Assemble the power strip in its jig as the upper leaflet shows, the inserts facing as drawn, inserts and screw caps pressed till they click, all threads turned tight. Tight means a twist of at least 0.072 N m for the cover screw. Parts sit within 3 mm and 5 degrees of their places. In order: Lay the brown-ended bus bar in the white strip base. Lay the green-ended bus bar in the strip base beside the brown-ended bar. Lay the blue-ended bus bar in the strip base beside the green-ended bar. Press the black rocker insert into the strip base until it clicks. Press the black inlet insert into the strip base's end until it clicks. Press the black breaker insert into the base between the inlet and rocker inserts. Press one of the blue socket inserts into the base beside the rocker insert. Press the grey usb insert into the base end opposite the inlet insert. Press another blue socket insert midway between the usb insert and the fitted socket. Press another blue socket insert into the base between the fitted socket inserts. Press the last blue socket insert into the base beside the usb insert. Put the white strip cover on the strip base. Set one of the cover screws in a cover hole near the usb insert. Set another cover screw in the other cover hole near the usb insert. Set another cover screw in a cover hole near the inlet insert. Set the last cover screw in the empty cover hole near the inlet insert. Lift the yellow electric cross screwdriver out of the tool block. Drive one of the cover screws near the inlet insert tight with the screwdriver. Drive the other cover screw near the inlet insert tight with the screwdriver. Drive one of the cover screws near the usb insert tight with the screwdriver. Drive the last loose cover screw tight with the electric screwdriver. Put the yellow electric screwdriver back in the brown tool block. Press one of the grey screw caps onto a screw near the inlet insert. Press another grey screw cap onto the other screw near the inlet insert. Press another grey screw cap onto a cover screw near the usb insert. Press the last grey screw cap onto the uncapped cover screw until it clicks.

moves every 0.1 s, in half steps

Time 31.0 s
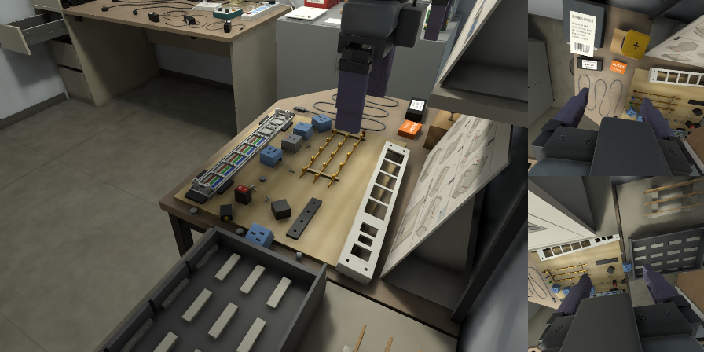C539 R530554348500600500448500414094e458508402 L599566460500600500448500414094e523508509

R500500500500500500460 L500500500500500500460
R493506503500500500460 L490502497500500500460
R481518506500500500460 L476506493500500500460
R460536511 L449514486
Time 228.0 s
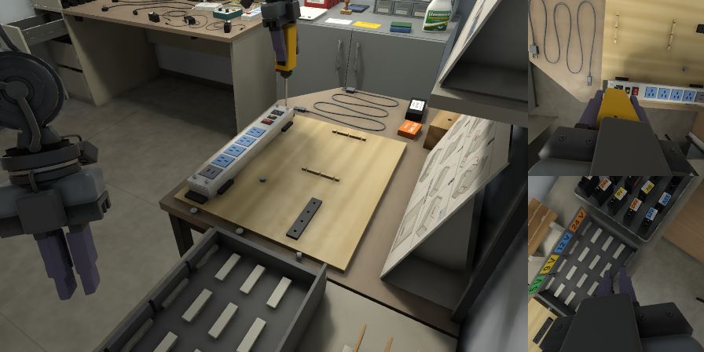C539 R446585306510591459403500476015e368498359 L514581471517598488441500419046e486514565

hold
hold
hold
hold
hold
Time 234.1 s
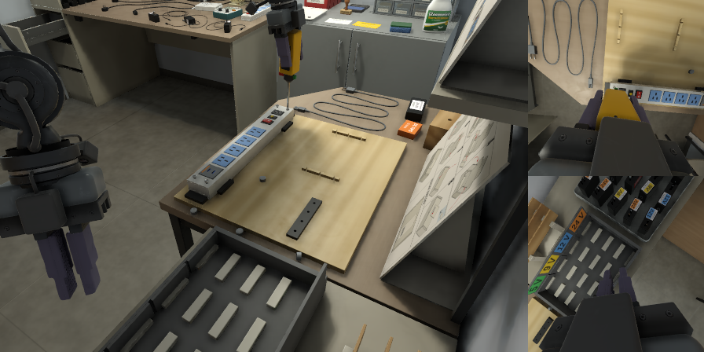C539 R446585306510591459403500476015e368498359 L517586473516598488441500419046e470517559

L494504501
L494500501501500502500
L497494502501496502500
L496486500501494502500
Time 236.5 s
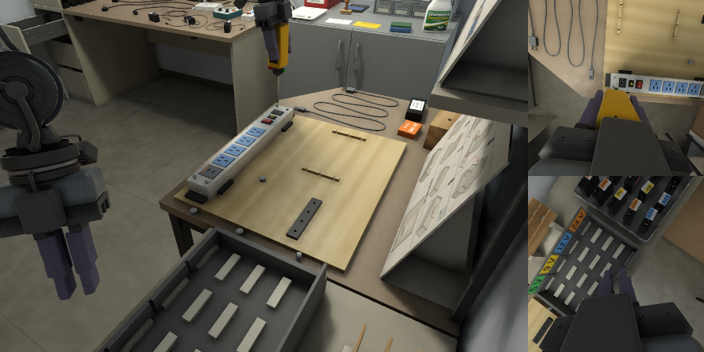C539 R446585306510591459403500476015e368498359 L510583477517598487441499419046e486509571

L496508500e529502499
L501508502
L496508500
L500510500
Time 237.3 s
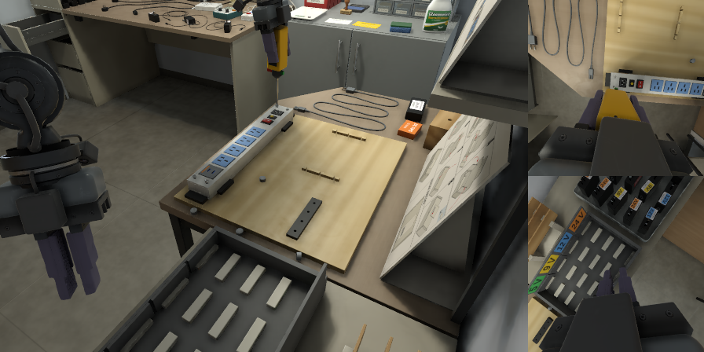C539 R446585306510591459403500476015e368498359 L509585478517598487441500419046e488509570

hold
hold
hold
L501518502
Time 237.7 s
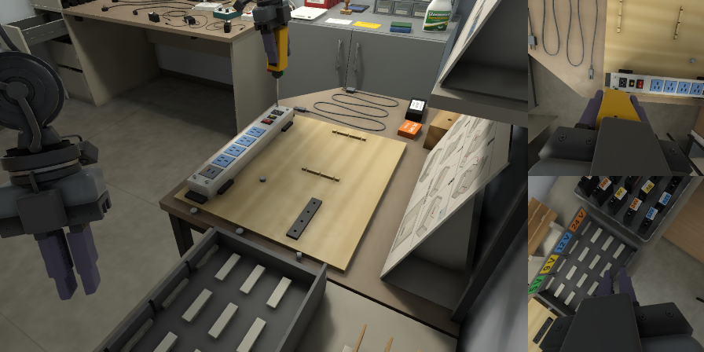C539 R446585306510591459403500476015e368498359 L509585478517598487441500419046e488509570

hold
hold
L500518500
hold
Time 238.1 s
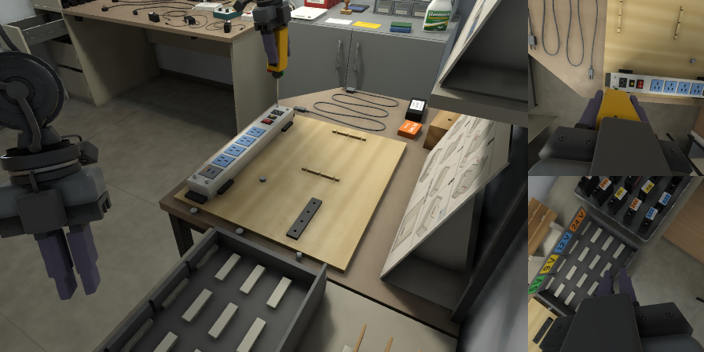C539 R446585306510591459403500476015e368498359 L509585478517598487441500419046e488509570

hold
L501518502
hold
hold
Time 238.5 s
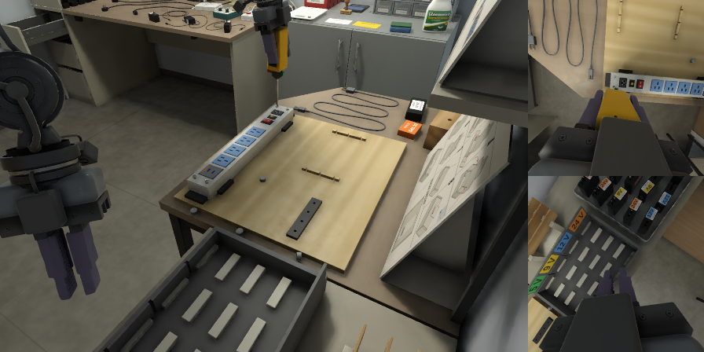C539 R446585306510591459403500476015e368498359 L509585478517598487441500419046e487509570

L500518500
hold
L500518500
hold
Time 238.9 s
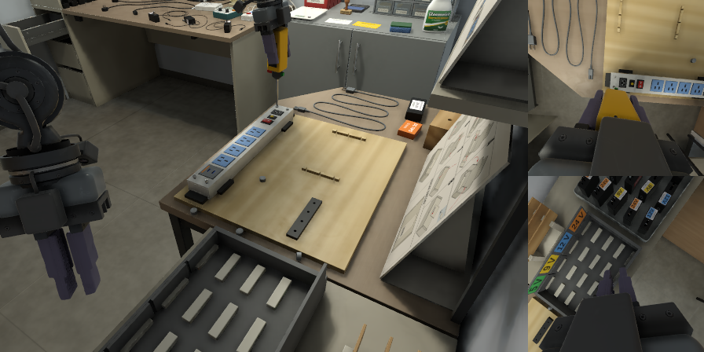C539 R446585306510591459403500476015e368498359 L509585478517598487441500419046e488509570

L501518502
hold
hold
L500518500
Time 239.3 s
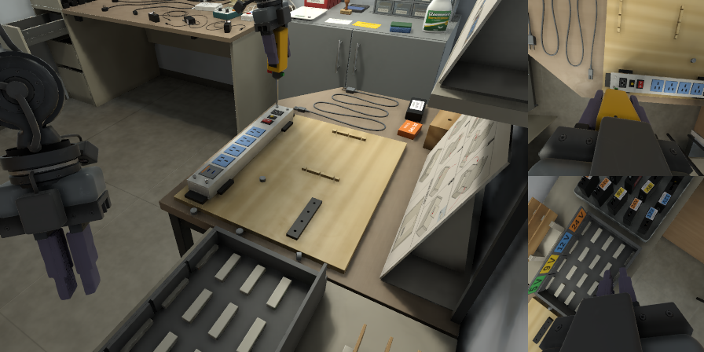C539 R446585306510591459403500476015e368498359 L509586478518598487441500419047e487509570

hold
L500518500499500498500
hold
hold
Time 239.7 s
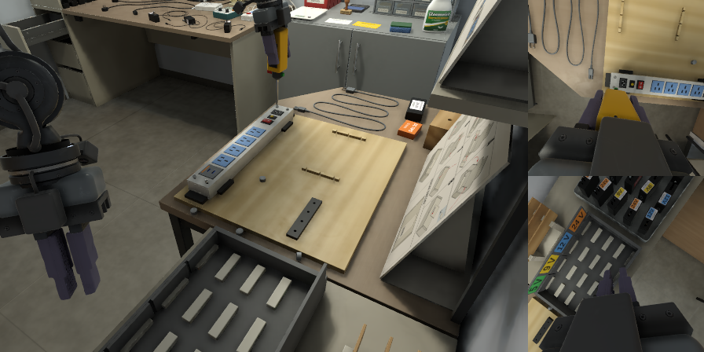C539 R446585306510591459403500476015e368498359 L509586478518598488443500418046e488510570

hold
hold
hold
hold
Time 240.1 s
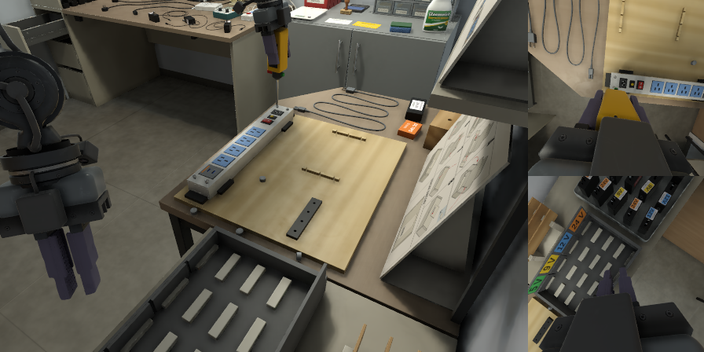C539 R446585306510591459403500476015e368498359 L509586478518598488443500418046e487510570

hold
hold
hold
hold
L498516501
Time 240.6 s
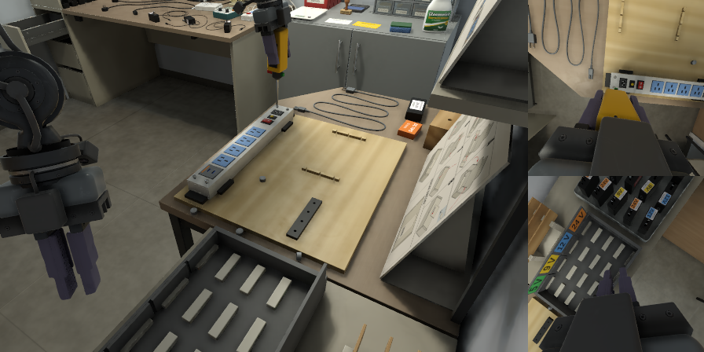C539 R446585306510591459403500476015e368498359 L509586478518598487443500418046e487510570

L498512501
L500506500499500498500
L500500500499498498500
L500492500499496498500
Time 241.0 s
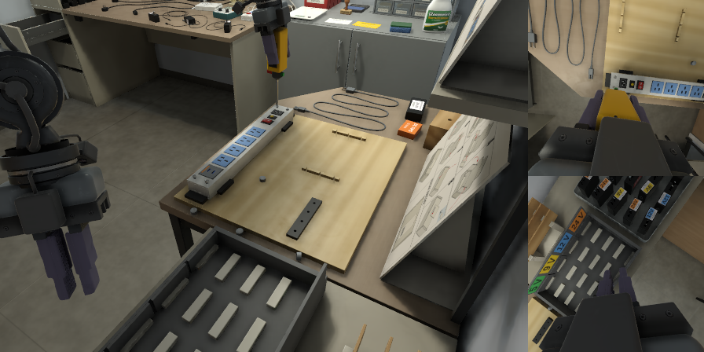C539 R446585306510591459403500476015e368498359 L509586478519597487444500417046e489509570

L500486500
L502482499
L500486500
L498488497
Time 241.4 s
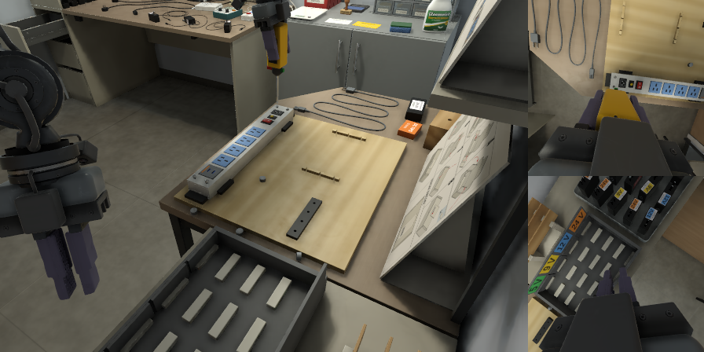C539 R446585306510591459403500476015e368498359 L509583478519597487444500417046e494509570

L495488491500502500500
L489488478500508500500
L480488467500512500500e596520454
L476490461500514500500e613518436
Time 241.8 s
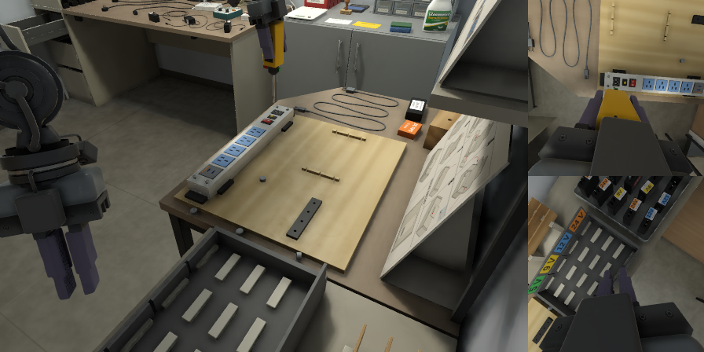C539 R446585306510591459403500476015e368498359 L506580472518597485439500421046e508512564

L473494455503518501500e603516431
L467496450503520501500e575518431
L463496443501522502500e546524433
L451496427500528500500e518538426
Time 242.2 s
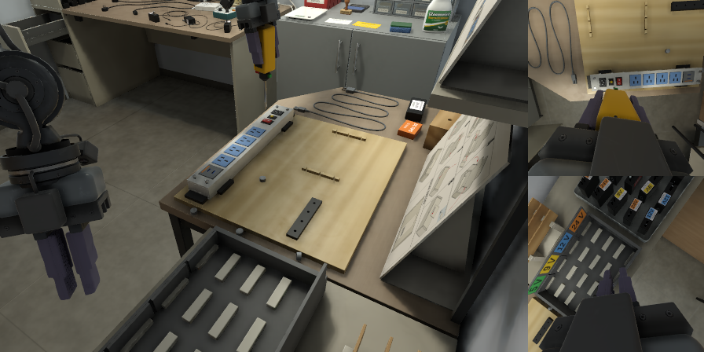C539 R446585306510591459403500476015e368498359 L499580461516597484427501431046e526515549

L440496408500536500500e491550415
L436496398498538501500e466556413
L435498397499538503500
L436498398500538500500
